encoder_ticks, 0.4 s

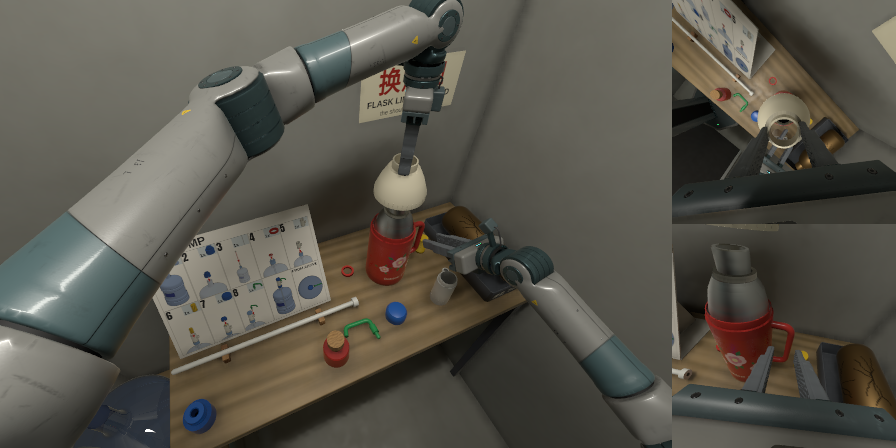R joints 21 39 -29 108 -136 48 2, 691 -205 168, 70 47 -54, 56 -83 -1, 37. L joints 95 -3 -76 56 -94 103 141, 699 -85 415, 1 -1 -100, 99 -13 1, 56. Torso joints 890. Base. Camera 138 5 767, 70 8 -71, 12 -99 0
2292,2490,1716,3280,497,2590,2071,37,3128,2012,1178,2683,980,3219,3657,56,890,0,0,2048

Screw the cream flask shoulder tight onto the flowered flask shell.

2277,2475,1713,3230,491,2534,2043,37,3130,2001,1176,2662,981,3224,3651,47,890,0,0,2048
